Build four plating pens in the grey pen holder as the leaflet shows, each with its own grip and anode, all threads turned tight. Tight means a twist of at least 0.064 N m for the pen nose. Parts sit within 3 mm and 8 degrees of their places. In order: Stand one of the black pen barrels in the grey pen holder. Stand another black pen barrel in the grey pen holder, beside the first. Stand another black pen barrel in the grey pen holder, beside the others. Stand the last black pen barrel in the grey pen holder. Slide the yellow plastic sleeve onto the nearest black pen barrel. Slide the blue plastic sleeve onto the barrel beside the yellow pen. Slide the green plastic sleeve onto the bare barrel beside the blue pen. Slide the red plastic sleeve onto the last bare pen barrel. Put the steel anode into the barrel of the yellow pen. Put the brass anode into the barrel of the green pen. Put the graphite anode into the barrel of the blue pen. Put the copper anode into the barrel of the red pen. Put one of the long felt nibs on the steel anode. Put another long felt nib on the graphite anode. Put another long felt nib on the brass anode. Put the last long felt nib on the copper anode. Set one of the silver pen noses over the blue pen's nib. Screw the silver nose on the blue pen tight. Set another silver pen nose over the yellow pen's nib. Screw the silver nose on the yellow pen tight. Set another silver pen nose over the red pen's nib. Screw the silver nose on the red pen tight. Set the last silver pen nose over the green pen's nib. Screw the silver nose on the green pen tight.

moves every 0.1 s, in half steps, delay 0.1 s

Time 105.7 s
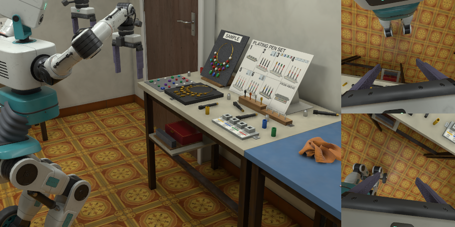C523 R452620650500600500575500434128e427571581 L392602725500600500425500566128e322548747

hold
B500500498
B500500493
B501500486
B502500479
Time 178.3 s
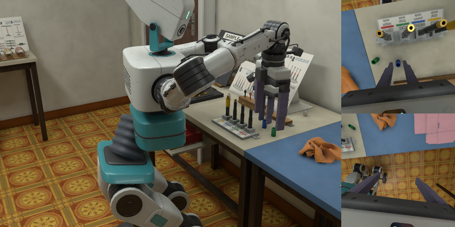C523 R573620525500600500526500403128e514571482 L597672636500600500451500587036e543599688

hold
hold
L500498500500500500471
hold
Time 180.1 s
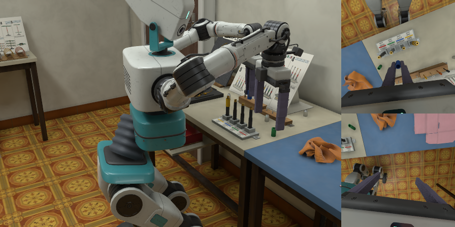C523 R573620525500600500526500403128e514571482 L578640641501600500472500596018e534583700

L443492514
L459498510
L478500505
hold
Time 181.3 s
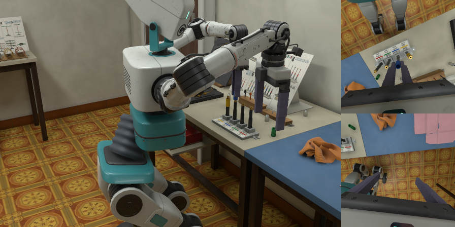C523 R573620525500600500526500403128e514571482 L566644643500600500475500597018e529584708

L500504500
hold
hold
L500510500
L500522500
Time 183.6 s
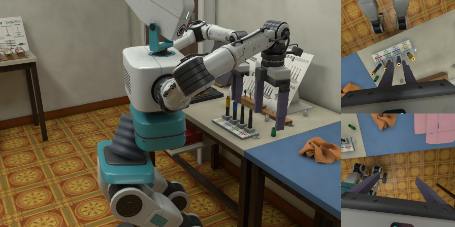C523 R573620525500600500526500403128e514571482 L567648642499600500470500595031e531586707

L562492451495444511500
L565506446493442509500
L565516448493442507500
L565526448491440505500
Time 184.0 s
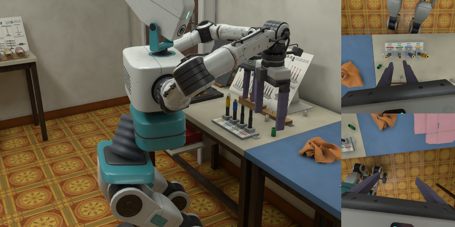C523 R573620525500600500526500403128e514571482 L580645632492600494436499577035e538585694

L565534448491440505503
L560544453488442504500
L555552458488442502500e514526472
L546558467490446501500
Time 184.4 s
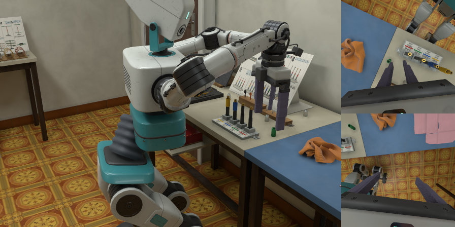C523 R573620525500600500526500403128e514571482 L593651621492598484409499542035e543591682

L535556473492452499500
L524548483492464497500
L513536492494474499500
L508520497496486499500
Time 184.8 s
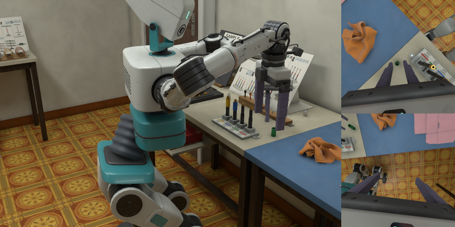C523 R573620525500600500526500403128e514571482 L601663615498597476400500508038e545596680

hold
L500500500500500500500
hold
hold
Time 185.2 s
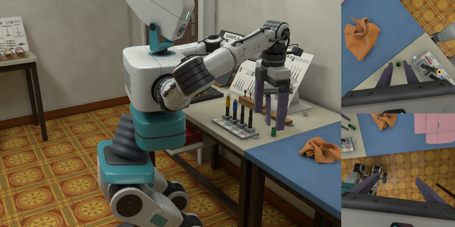C523 R573620525500600500526500403128e514571482 L602665615500597474400500501038e545598681

L500518500500500500491
L498534500
L498540500
L500534502
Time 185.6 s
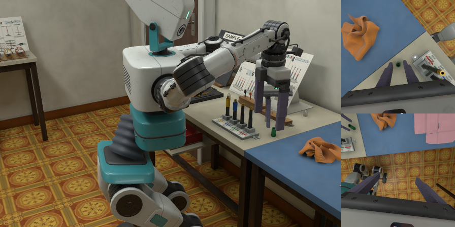C523 R573620525500600500526500403128e514571482 L602670615499597474400500501038e545601681

L500520502
hold
hold
L500500500500500500471
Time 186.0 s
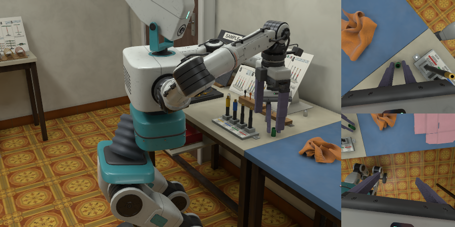C523 R573620525500600500526500403128e514571482 L602674615499597474400500501029e545602681

hold
hold
hold
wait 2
L501480504
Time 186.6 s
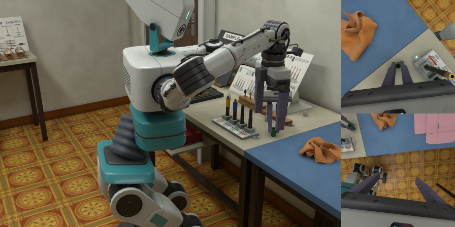C523 R573620525500600500526500403128e514571482 L602674615499597474400500501018e545602681

L501456510
L500432516
L495420519
L479416521
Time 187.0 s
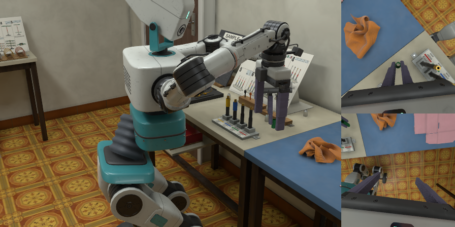C523 R573620525500600500526500403128e514571482 L602663618500597474400500501018e544598683

L463418523500502500500
L449424527500512500500
L440436533500524502500
L433450538500530502500
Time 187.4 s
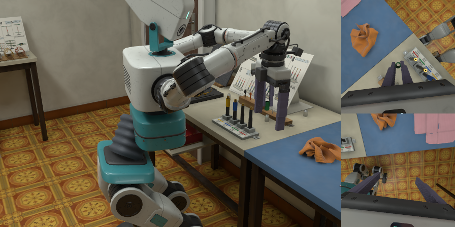C523 R573620525500600500526500403128e514571482 L593646623499597474400501507018e540588691

L429462540500530502500e470476549
L433478538500524502500e468484549
L440490533500514502500
L453498525
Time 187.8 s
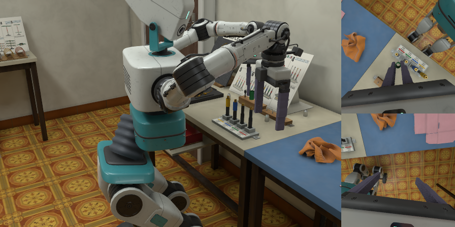C523 R573620525500600500526500403128e514571482 L577638632494597475404501526018e531584705

L468500517
L483500508
hold
hold
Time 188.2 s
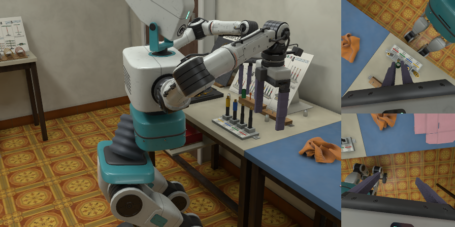C523 R573620525500600500526500403128e514571482 L573638635493597475404500527018e529584708

hold
hold
L497518490
L493532481
L496534484
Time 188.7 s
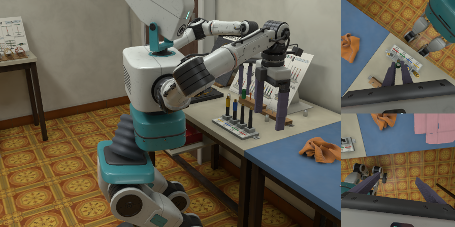C523 R573620525500600500526500403128e514571482 L572640634493597475404500527018e529584708

L499524494
L500514500
L500504502
hold
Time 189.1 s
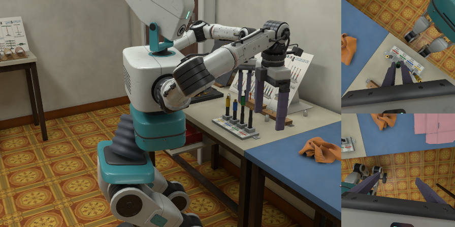C523 R573620525500600500526500403128e514571482 L572645632493597475404500527018e531586708

hold
L500510500
L500522500
L500530500
L500534500
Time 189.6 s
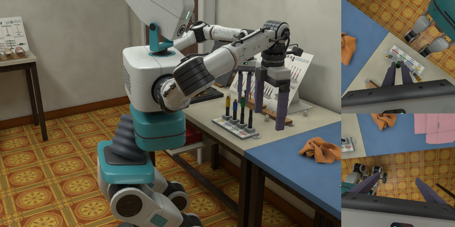C523 R573620525500600500526500403128e514571482 L572647632493597475404500527018e531588708

L500534500
L500528500
L500518500
L500510500500500500512
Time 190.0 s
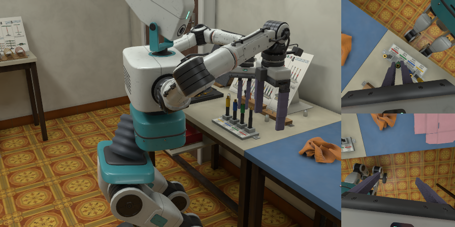C523 R573620525500600500526500403128e514571482 L572654632493597475404500527018e531591709

L500504500
hold
hold
hold
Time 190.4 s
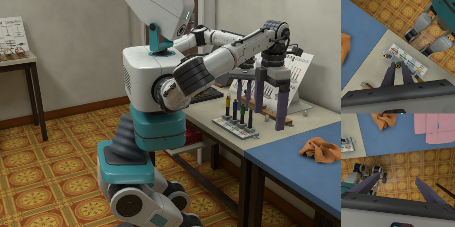C523 R573620525500600500526500403128e514571482 L572656632493597475404500527030e531592709

hold
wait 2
L500476500
L496450501
L483436508500490500500
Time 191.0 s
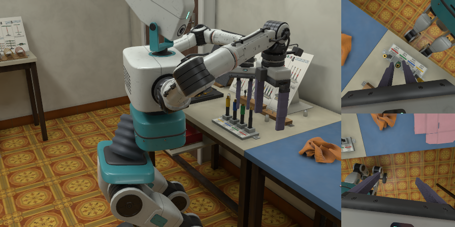C523 R573620525500600500526500403128e514571482 L572652632493597475404500527030e531591709

L467434521496480501500e464464531
L458446546494472501500e443476556
L459464568494466501503e427490571
L463476582494464503500e418502574
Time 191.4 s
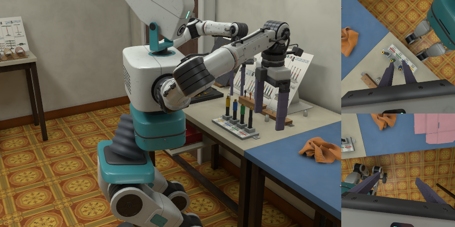C523 R573620525500600500526500403128e514571482 L563639641499596471400501507030e519584720

L470482587494464503500e415510569
L474488590494464501500e410518563
L477490592494464501500e407522556
L479492594494464501500e408526547
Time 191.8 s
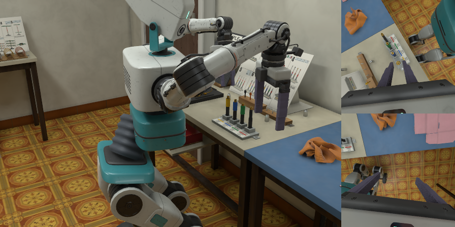C523 R573620525500600500526500403128e514571482 L557636661508594467402501479033e499588734

L481492594494466499500e409530539
L481494594494466499500e409530531
L481496596496464499503
L483498595496464499500
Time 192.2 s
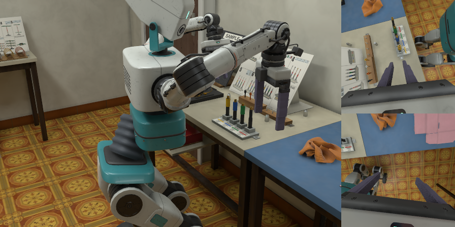C523 R573620525500600500526500403128e514571482 L553634679517592465410500457033e483593740

L485498595495464497500
L487498597495464497500
L488498599495464497500
L488502599497464496500
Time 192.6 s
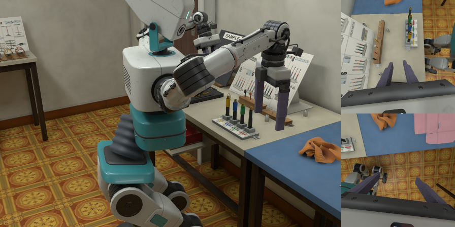C523 R573620525500600500526500403128e514571482 L550634700529590467425500434036e466601742

L488502599497464496500
L490502598497464496500
L490502598497464494500
L490504598497464494500
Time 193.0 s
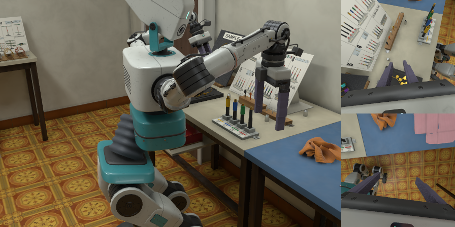C523 R573620525500600500526500403128e514571482 L547634722540588474446500416036e454606741

L490504600499464494500
L490504600499464494500e475516491
L490506600499464494500e481516491
L490508602499464494500e485514494
